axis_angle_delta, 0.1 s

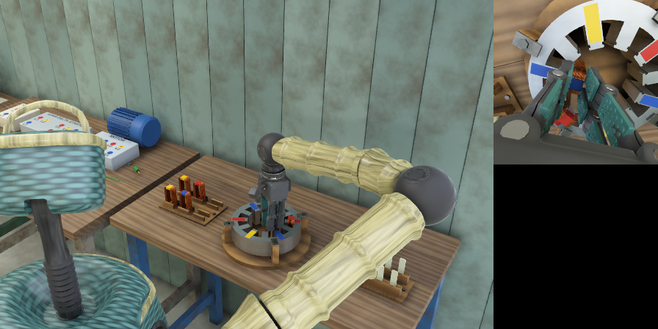R 715 -226 98, 0 0 -100, 79 62 -1, 18. Camera -533 -434 1007, 85 19 -50, 21 -98 -1

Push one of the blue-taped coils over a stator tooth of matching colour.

position: -0.2 -0.2 0.0; rotation: -0.35 -0.94 -0.04 0.2; gripper: 0.0
